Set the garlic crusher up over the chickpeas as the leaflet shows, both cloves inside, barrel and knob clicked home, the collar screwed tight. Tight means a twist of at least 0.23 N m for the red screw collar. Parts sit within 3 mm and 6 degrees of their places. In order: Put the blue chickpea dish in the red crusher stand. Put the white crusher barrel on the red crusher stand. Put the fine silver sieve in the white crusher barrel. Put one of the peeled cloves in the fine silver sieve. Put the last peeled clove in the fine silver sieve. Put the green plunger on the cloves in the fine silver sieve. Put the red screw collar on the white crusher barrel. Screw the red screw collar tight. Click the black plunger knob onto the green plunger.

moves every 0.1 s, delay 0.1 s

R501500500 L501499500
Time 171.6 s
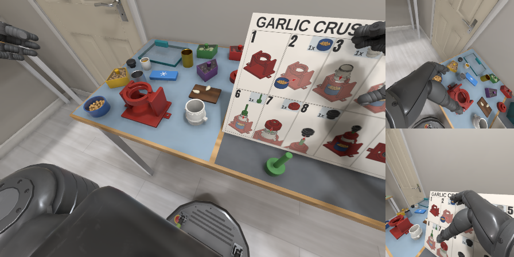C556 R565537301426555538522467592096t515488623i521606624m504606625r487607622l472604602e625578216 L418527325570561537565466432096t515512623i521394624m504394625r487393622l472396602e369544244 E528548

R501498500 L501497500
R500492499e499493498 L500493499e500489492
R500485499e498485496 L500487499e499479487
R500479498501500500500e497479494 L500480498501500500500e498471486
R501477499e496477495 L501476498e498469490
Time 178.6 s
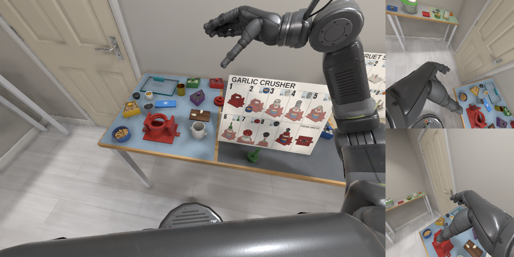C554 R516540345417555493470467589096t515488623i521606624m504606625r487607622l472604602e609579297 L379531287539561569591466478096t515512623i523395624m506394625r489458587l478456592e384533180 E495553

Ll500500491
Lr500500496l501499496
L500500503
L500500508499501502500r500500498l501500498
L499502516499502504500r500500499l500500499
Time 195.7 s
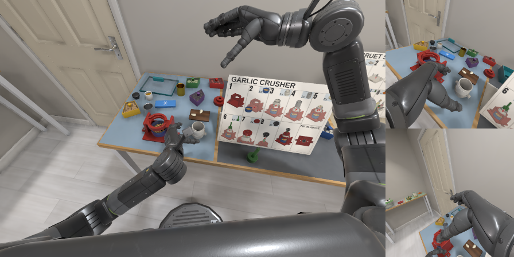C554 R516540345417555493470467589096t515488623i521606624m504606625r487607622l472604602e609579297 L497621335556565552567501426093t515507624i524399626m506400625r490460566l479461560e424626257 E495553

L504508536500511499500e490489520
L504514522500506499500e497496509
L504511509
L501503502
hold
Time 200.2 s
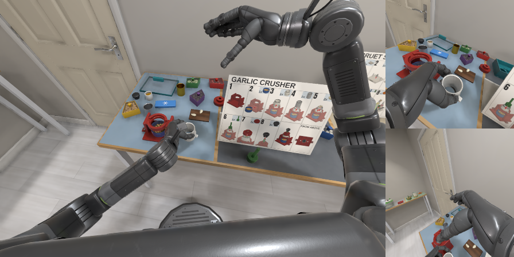C554 R516540345417555492470467589096t515488623i521606624m504606625r487607622l472604602e609579296 L495624341561566544558500419051t515486624i524420625m505419625r491460559l479460553e417622261 E495553

L469461510500492500500e495490516
L462469512500491500500r499499499l500499499e489490511
L456482514500491500500e481490503
L453492516500492500500e476491495
L452499516500492500500r500498499l500499499e475491491
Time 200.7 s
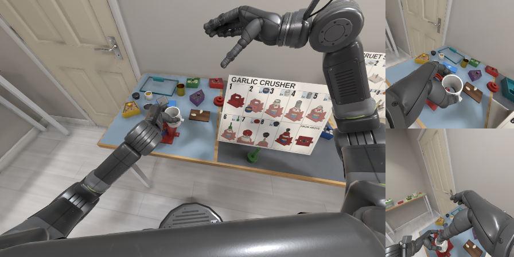C554 R516540345417555492470467589096t515488623i521606624m504606625r487607622l472604602e609579296 L478606347554566552569500428051t515486624i524420625m505419625r490458557l479459551e412617268 E495553

L455503514500493500500e477492489
L469510509501495500500e484497487
L483515505501497500500
L494512501
hold
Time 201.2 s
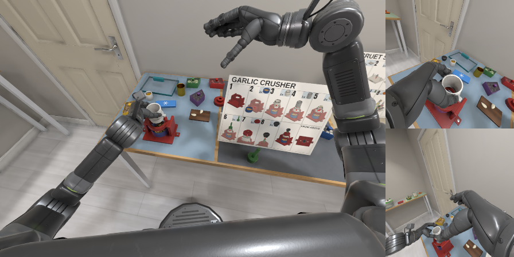C554 R516540345417555492470467589096t515488623i521606624m504606625r487607622l472604602e609579296 L460610353549565558576500435051t515486624i524420625m505419625r490457556l478458551e403614262 E495553

hold
hold
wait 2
L501503500498500501500
L503508500496501503500
L502513500
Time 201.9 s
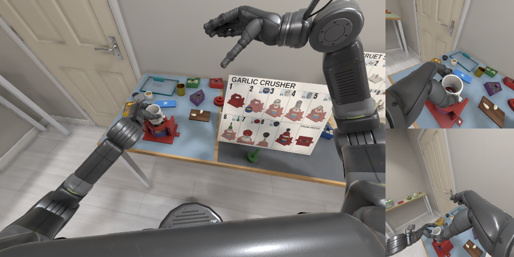C554 R516540345417555492470467589096t515488623i521606624m504606625r487607622l472604602e609579296 L459612354548566557577500436051t515486624i524420625m505419625r490457556l478458551e403615262 E495553

L501514499499500501500
L499516499
L500514499
L499508499
hold
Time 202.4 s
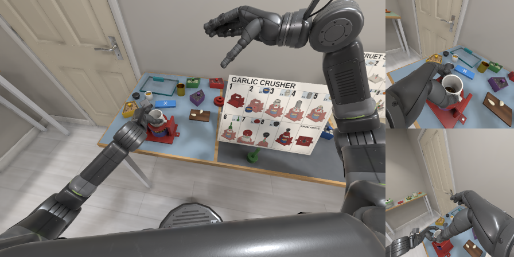C554 R516540345417555492470467589096t515488623i521606624m504606625r487607622l472604602e609579296 L460619354547569555576500435051t515486624i524420625m505419625r490457556l478458551e404616259 E495553

L500501499
hold
hold
L500503499
L500506499
L500509499
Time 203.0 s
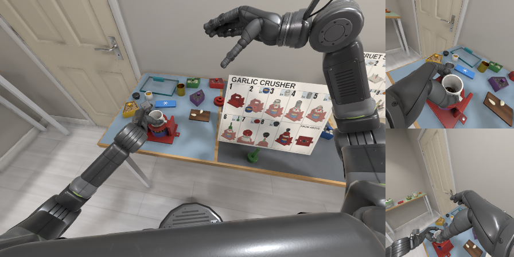C554 R516540345417555493470467589096t515488623i521606624m504606625r487607622l472604602e609579297 L460620354547568556576500435051t516486624i524420625m505420625r490457556l478458551e404616259 E495553

L500511500
L500514500
L500516500
L500517500
L501518500
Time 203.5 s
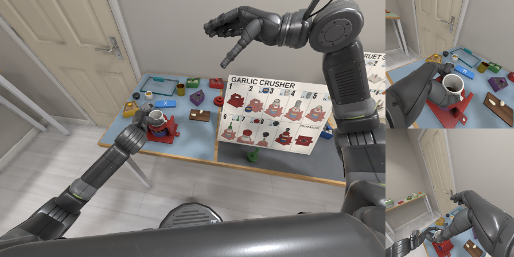C554 R516540345417555493470466589096t515488623i521606624m504606625r487607622l472604602e609579297 L460621354547567557576501435051t519486624i525420625m506420624r490457556l478458551e404617258 E495553

L501519500
L501520501
L500520501496500500500
L501521500496500500500
hold
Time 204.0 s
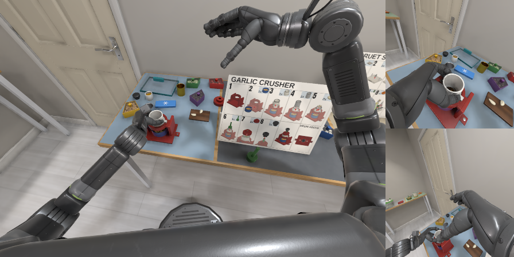C553 R516540345417555493470466589096t515488623i521606624m504606625r487607622l472604602e609580298 L459622355548566557575502434051t520486624i526420625m507420624r490457556l478458551e403617258 E495553

hold
L501520501
hold
L501517501
L501505501
L501493502
L501492502
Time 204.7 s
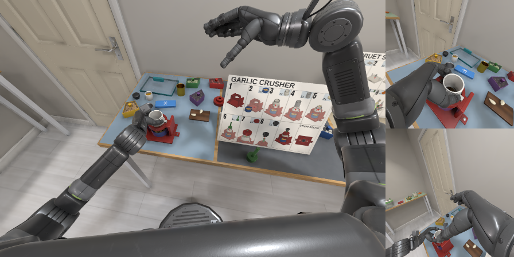C554 R516540345417555493470467589096t515488623i521606624m504606625r487607622l472604602e609579297 L460621354548568556575501434051t519486624i525420625m506420624r490457556l478458551e403617258 E495553

hold
L500495500t505448479i497526494m501525492
hold
hold
Ri499500500m500493500r500499500
Ri497500500m500467494r500480501l501492504
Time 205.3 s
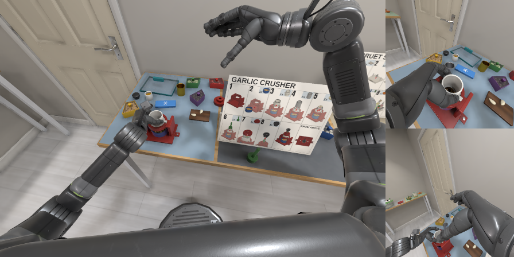C554 R516540345417555493470467589096t515488623i521606624m504606625r487607622l472604602e609579296 L460620354547569555576500435051t516486624i523420625m505420624r490457556l478458551e405617259 E495553

Ri495500500m501445473r501448487l503463506 Lt507448479m500526492
Rm502451457r502439457l507440486
Ri497500500m501475462r502461448l506449460
Rm501493480r502488463l507477456
Rm501498493r501499489l501496476
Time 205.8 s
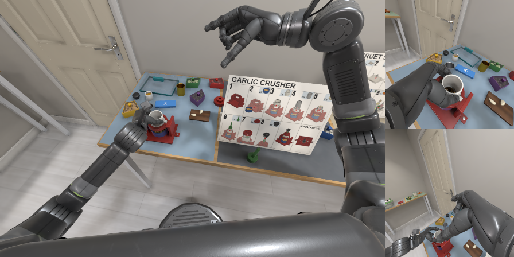C554 R516540345417555492470467589072t515488623i516604624m505545584r489541582l479542588e609579296 L460620354547569555576500435051t516486624i523420625m505420624r490457556l478458551e405617259 E495553

Rm501500495r500500498l500500492
R498501500t500502501i500493502m500500496r500500497l500501495 Lt505459488i499520497m500520495
R492509504499501500500t500505501i500491501 L499497500t502485498i500507499m500507499
R484519509498502499500i500493501 L499498500t500501500i500499500m501500500
R477528514496502499500t500507501 Lt500501500m500499500
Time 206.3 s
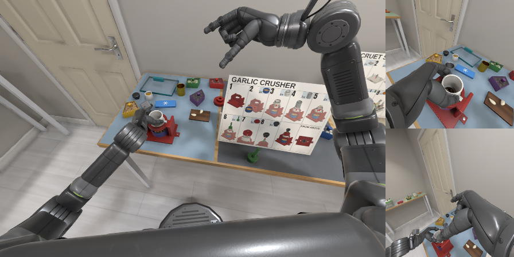C554 R515542346417555493470467590066t515490623i515598626m506544574r490540567l479539560e608580297 L460620354547569555576500435052t516487625i524420625m505420625r490457556l478458551e404617259 E495553

R471535518496503499500 Lt500501500i500498500m500498500
R468539520495504499500 L500499499t501501500i500498500m500498500
R467540520495504499500 L499498498t501504499i500495500m500495500r500501501l500501501
R468539519495504499500t500497499i500499500 L496490495t500510499i500490500m501489500r500501502
R468539519496504499500t500504501i500493501m500500499r500501499l500500499 L493481491t499512499i500485500m501485500r500502506l500501504e489493501
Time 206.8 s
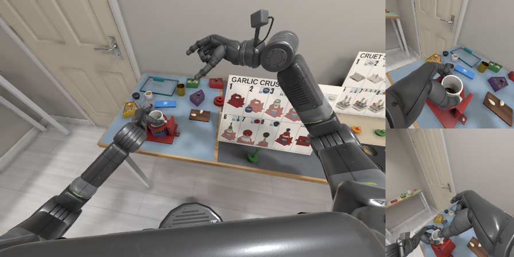C554 R501560355417556492475475593058t515497625i515596625m506544574r490540566l479539560e598588301 L460620354548568555576500435060t516491624i524416625m505416625r490457556l478458551e404617258 E495553

R468539519496504499500t500501500i500501500m501500500r500501500l500499500 L490474488t499509500r500501504l501503505
R469538519496504499500i500502500m500500501 L487475489500501500500t499503500i500496500m501495500r500501507l501502506
R469540520495504499500m500500501 L475482497501503499500i500501500m500501500r500501505
R468540520495504499500 L461491506502505499500i500503500m500503500r500501503l500499503
R468539520496504499500l500501500 L452498512502506498500i500502500r500500501l500500502e460474477
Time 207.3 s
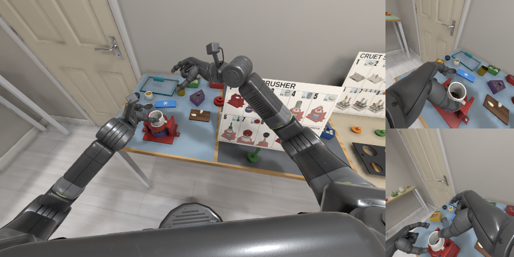C554 R484581366418557493480484597057t515498625i515596626m506543575r490541566l479539560e583596303 L453610350549568555575500434085t515502624i524403625m506402625r490460564l479461558e397612258 E495553

R468538519496504499500 L449501513502507497500r500500501e461470476
R469539519495504499500 L453508512503507497500e468473475
R470539519495504499500 L461517510503507498500
R470539520495505499500 L475522506503505498500
R470539520496505499500 L488520503502503499500
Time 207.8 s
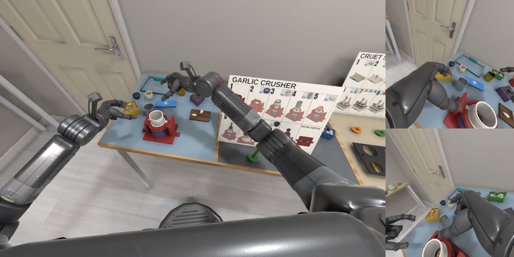C554 R468602377418557493486493599057t515497625i515596626m506544575r490541566l479539560e567601305 L430613357558564551566500425082t515502624i524405625m506405625r490460566l478461560e381599246 E495553

R471537519496504499500 L498512500
R473536516497503499500 L501504499500501500500
R478529509498502499500 L502499499
R485522503499502500500
R493511501
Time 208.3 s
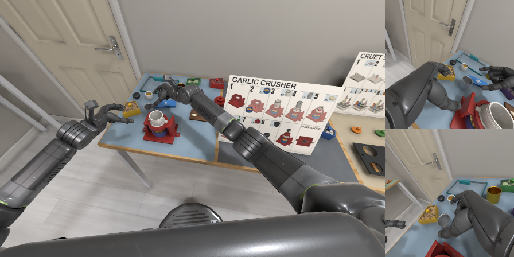C554 R453621385419559493491500600057t515497625i515596626m506544575r490541566l479539560e548599306 L427619357561562550564500423082t515502624i524405625m506405625r490460566l478461560e380599243 E495553

hold
hold
hold
hold
hold
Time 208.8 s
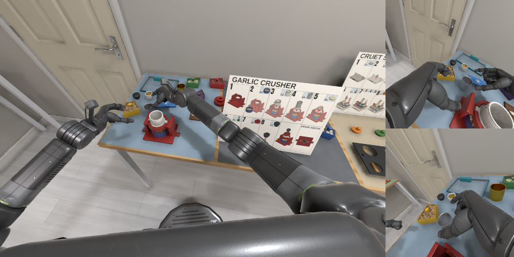C554 R451625386419558494492500600057t515497625i515596626m506544575r490541566l479539560e545600306 L427619357560562550564500423082t515502624i524405625m506405625r490460566l478461560e380599243 E495553

R501497499
R502497498 L502498499
hold
hold
hold
R497505499t500502500i500499500e498495504
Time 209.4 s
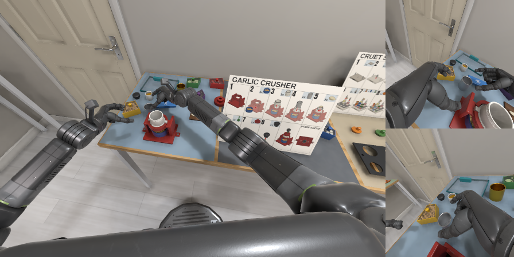C554 R451624386419558494492500600057t515497625i515596626m506544575r490541566l479539560e545600306 L427618357560562550564500423082t515502624i524405625m506405625r490460566l478461560e380599244 E495553

R493511499t500504500i500496500e496492506
R491514499e493491506
R492513499t500504500i500497500e492492504
R493512499t500504500i500497500e491493503
R494510499i500497500e491494502
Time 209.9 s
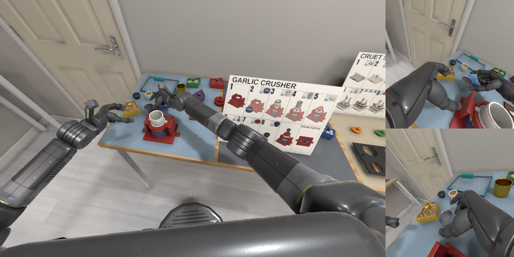C554 R447630386419558494492500600050t515502625i515591626m506544575r490541566l479539560e543597308 L427618357560562550564500423082t515502624i524405625m506405625r490460566l478461560e380599243 E495553

R494509499t500504500i500497500e490495501 L502499499
R495508499i500497500e491495501
R497504499t500503500i500497500
Rt500503500i500497500
Rt500503500i500497500
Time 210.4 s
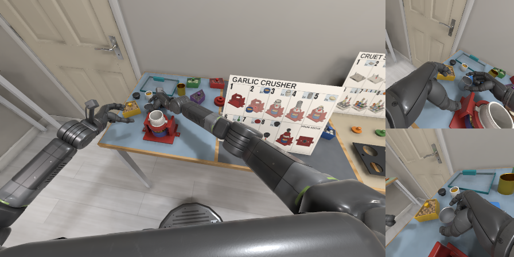C554 R444635386419558494492500600043t516507625i515586626m506544575r490541566l479539560e540594308 L427618357560562550564500423082t515502624i524405625m506405625r490460566l478461560e380599244 E495553

Rt500503500i500497500
Rt500503500i500497500
Rt500503500i500496500
Rt500503500i500496500
Rt500503500i500496500
Rt500503500i500495500
Rt500504500i500495500
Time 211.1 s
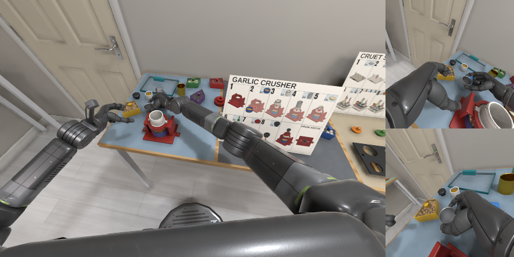C554 R444635386419558494492500600033t515513625i515579626m506544575r490541566l479539560e539594308 L427618357560562550564500423082t515502624i524405625m506405625r490460566l478461560e380599244 E495553

Rt500499500i500499500
Rt500505499i500493499m500500499r500500499l500500499
Rt500513498i501487497m500500497r500500497l500500497
Rt501518497i502483496l501500497
Ri502484497m500500497r500500497
Rt501519497i502483497m500500497r500500497l501501498
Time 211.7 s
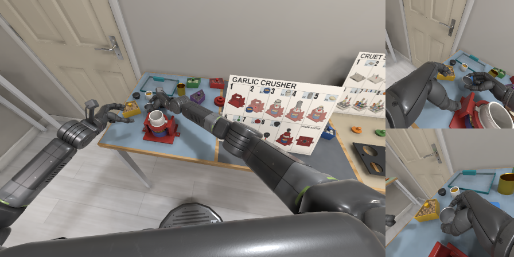C554 R445635386419558494492500600030t515515624i515575625m506544572r490541564l479539557e539594308 L427618357560562550564500423082t515502624i524405625m506405625r490460566l478461560e380599244 E495553

Rm500500497l500500498
R501497499t501518497m500500497r500500497l500500498
R501487499m500500497l500500498e505494505
R500475500m500500497r500500497l500501498e510486510
R497463504500501500500e508476516
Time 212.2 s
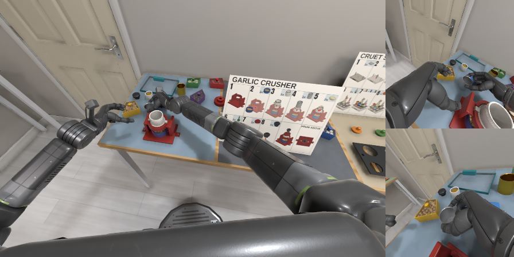C554 R444633386419558494492500600029t515515624i516575625m506544567r491541560l479540554e540594309 L427618357560562550564500423082t515502624i524405625m506405625r490460566l478461560e380599244 E495553

R493456508500502500500m500500497r499501498l500501498e501467518
R490451510500503500500e496461517
R490448508500504500500e495465514
R499454492500504499500t502518497m500501499r500501499l500501499
R512463474500504499500
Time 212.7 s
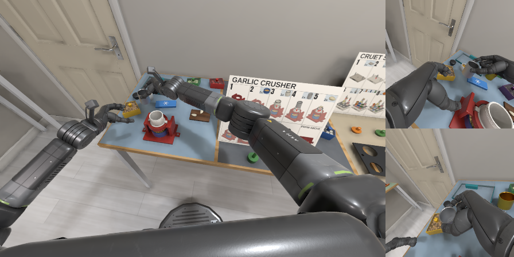C554 R440612390419558497497500600029t515515624i516575625m506544564r490541557l478541552e542578317 L427619357560562550564500423082t515502624i524405625m506405625r490460566l478461560e380599243 E495553

R523471461500505501500
R528478456500505501500
R530483453500504501500e540514494
R529485453500503500500e537510493
R529490455500503500500e534510491
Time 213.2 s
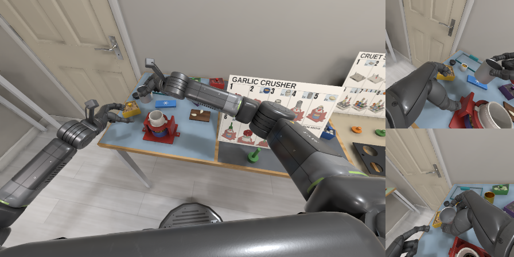C554 R450597372419559504505500600029t515516624i516575625m506545563r490542556l478542551e561582317 L427618357560562550564500423082t515502624i524405625m506405625r490460566l478461560e380599244 E495553

R529494458500503500500e530511490
R523505469e523512490
R514514482e514513491
R506513492499500500500e506509494
R502506496
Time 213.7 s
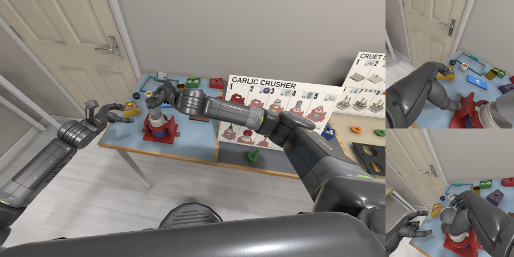C554 R462597355419559508510499600029t515516624i516575625m506545563r490542556l478542551e574588312 L427618358560562550564500423082t515502624i524405625m506405625r490460566l478461560e380599244 E495553

hold
hold
hold
hold
hold
R502499499
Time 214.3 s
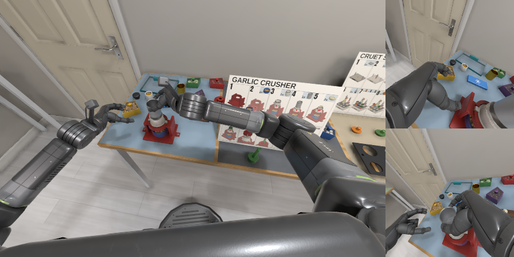C554 R462599354419559508510500600029t515516624i516575625m506545563r490542556l478542551e575589311 L427618357560562550564500423082t515502624i524405625m506405625r490460566l478461560e380599244 E495553

hold
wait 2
R501502499
R500505499
R500508499
R500508499
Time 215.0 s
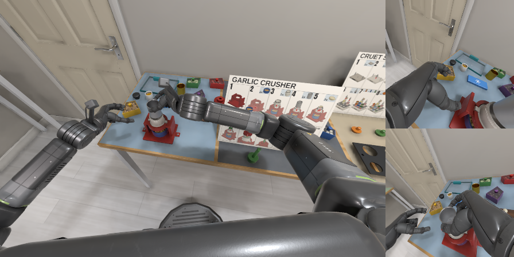C554 R462601354419559508510500600029t515516624i516575625m506545563r490542556l478542551e575589311 L427618358560562550564500423082t515502624i524405625m506405625r490460566l478461560e380599244 E495553

R501511499
R501514499
R502516499
R501516500500500500500
R501516499e500505497
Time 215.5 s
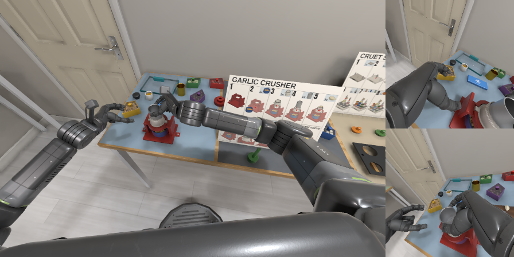C554 R462607354419559508510500600029t515516624i516575625m506545563r490542556l478542551e575593309 L427618358560562550564500423082t515502624i524405625m506405625r490460566l478461560e380599244 E495553

R501514499
R502509499
hold
hold
hold
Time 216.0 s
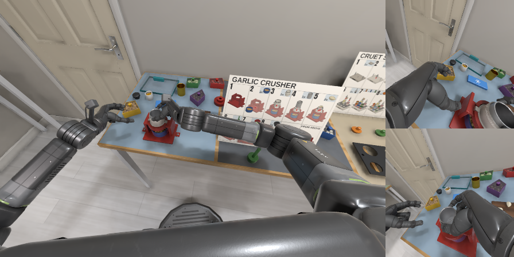C554 R462613354420559508510500600029t515516624i516575625m506545563r490542556l478542551e575596307 L427618358560562550564500423082t515502624i524405625m506405625r490460566l478461560e380599244 E495553

R501499499t501509499i500491499
R501500499t499500500i500499500
Rt500499500i500501500
Rt500499500i501501500
Rt500498500i500502500
R502497499t500497500i500502500
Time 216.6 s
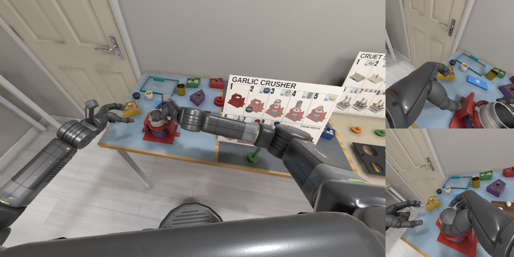C554 R462614354420559508510500600033t515514624i515578625m506545563r490542556l478542551e575596307 L427618358560562550564500423082t515502624i524405625m506405625r490460566l478461560e380599244 E495553

R507490499t500492500i500509500m500499504r500500503l501498502
R513481499i500509500m500498507r500499504l500499503
R519473499500501500500i500507500m500499507r500497504l501498506
R521468499500502499500m500500506r500499505l500499504e516482506
R524463502500505499500m500501504r500500504l500500502e515479507
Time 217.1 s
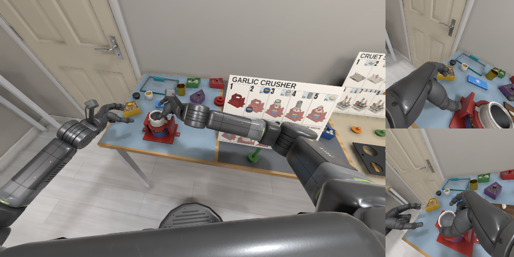C554 R466607354420559508510500599044t515506624i515587626m506543569r490541560l478540555e579593308 L427618357560562550564500423082t515502624i524405625m506405625r490460566l478461560e380599244 E495553

R526459504499508499500r500501503l500500502e513478507
R527455506499510499500m500500502r500500502e511477507
R528454507500510499500r500500502e509476507
R528454507500511499500l500500501e508476508
R529454507500511499500e507476507
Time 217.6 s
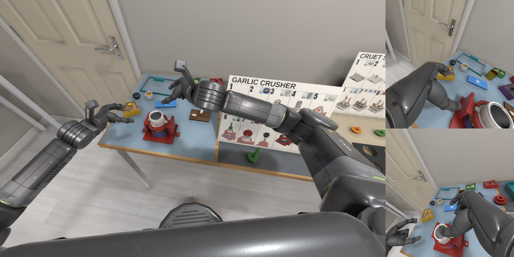C554 R479587357423560519524500597046t515505624i515588626m506543574r490540565l478540558e585582311 L427619358560562550564500423082t515502624i524405625m506405625r490460566l478461560e380599244 E495553

R528454507500511499500e505473507
R528454508500511499500l501499501
R527456507499511498500
R525459506499510499500
R520467505500508499500
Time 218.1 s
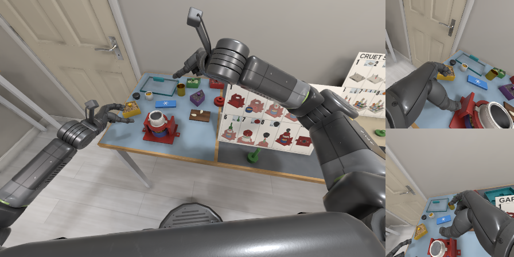C554 R494564362429562533543500590045t515505624i515588626m506543574r490540566l479539560e588569315 L427619358560562550564500423082t515502624i524405625m506405625r490460566l478461560e380599244 E495553

R514477503500505499500
R508488501500503499500
R504495500
hold
hold
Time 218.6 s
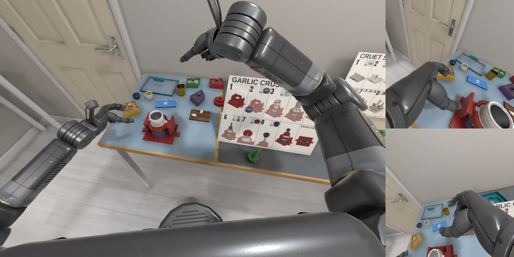C554 R500554364433563539550500586045t515505624i515588626m506543574r490540566l479539560e588563316 L427619358560562550564500423082t515502624i524405625m506405625r490460566l478461560e380599244 E495553

Lt500500501i499499500m500501500
Lt500502501i498496500m499512499
Lt500506500i495493500m499539483
Lt500508499i493492499m500545464
Lt500507498i494495498m501533459
Lm501513472
Li499498499
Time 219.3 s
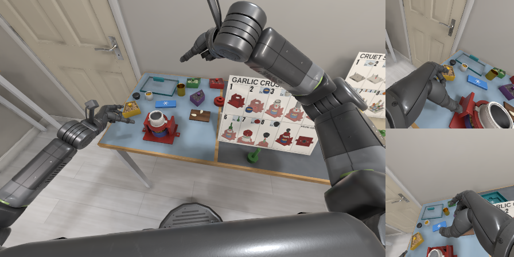C554 R500554364433563539550500586045t515505624i515588626m506543574r490540566l479539560e588563316 L427619358560562550564500423071t515510624i516396625m505453590r490460566l478461560e380599244 E495553

Lt500501500m500501494
Lm500500496
hold
hold
L507499511500503503500t500491501i499504500
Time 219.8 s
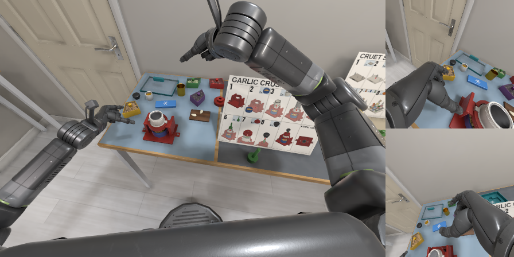C554 R500554364433563539550500586045t515505624i515588626m506543574r490540566l479539560e588563316 L427619358560562550564500423070t515512623i515398625m506456575r490460566l478461560e380599244 E495553

L513499525499506506500t500485501i500510500
L519499539497509510500t500486499i500510500
R501499500 L523499546496511512500t500488493i500507497
L528499549497513513500t501488485i500508489
L531499546497513513500t501490485i501511482
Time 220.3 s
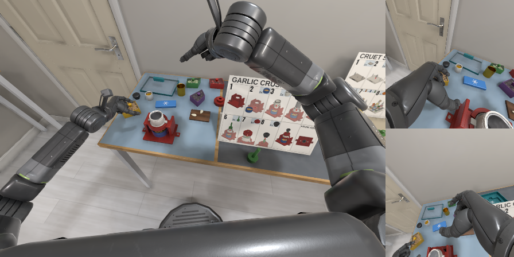C554 R500554364433563539550500586045t515505624i515588626m506543574r490540566l479539560e588563316 L434619371558571540554504416046t515494622i515410625m506456575r490460566l478461560e385599261 E495553

L537498541497513514500t500496491i501509485
L542497535497513514500t500497496i501503493
L549498527497514514500t500497499i500501501m500500499
L553499521496513513500t500499499i499500500e537484541
Re502498500 L555501512496513513500i500500499e536485535
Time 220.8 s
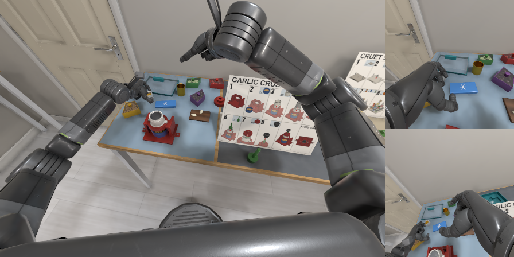C554 R500554363433563539550500586045t515505624i515588626m506543574r490540566l479539560e588562316 L453620391547585523530509405029t516484607i516422608m506456575r490460566l478461560e402593286 E495553

L554503504497513513500i500500499e536488528
L554507494497513513500e535493522
L552510487497513513500e532494517
L550513480497513513500
L548515476497513513500
